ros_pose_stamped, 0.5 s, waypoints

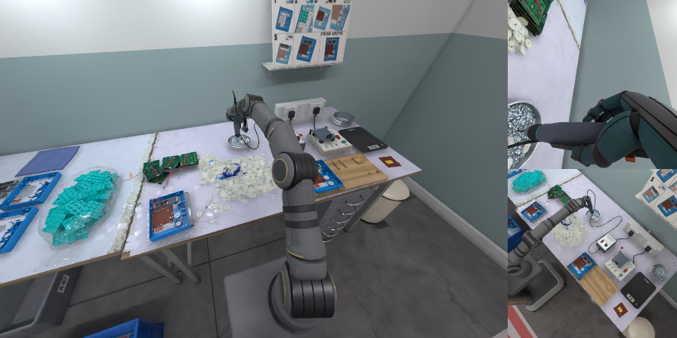R 738 -1 172, 55 -29 -78, 63 76 15, 30, tips 12 15 105, 21 58 105, 5 58 105. Base. Head -17 45. Camera 18 135 573, 67 -21 -71, -29 -96 0
pose: {position: {x: 0.7378, y: -0.0007, z: 0.1723}, orientation: {x: 0.344, y: 0.880, z: -0.040, w: 0.326}}
gripper: {position: 0.0301}
thumb: {thumb_x: 0.0122, thumb_y: 0.0151, thumb_z: 0.1047}
index: {index_x: 0.0211, index_y: 0.0577, index_z: 0.1052}
middle: {middle_x: 0.0046, middle_y: 0.0579, middle_z: 0.1053}
base: {forward: 0.0000, left: 0.0000, turn_left: 0.000}
head: {pan: -0.298, tilt: 0.787}

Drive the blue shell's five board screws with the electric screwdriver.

pose: {position: {x: 0.7368, y: -0.0006, z: 0.1724}, orientation: {x: 0.344, y: 0.880, z: -0.040, w: 0.326}}
gripper: {position: 0.0152}
thumb: {thumb_x: 0.0142, thumb_y: 0.0361, thumb_z: 0.1007}
index: {index_x: 0.0181, index_y: 0.0477, index_z: 0.1032}
middle: {middle_x: 0.0045, middle_y: 0.0469, middle_z: 0.1013}
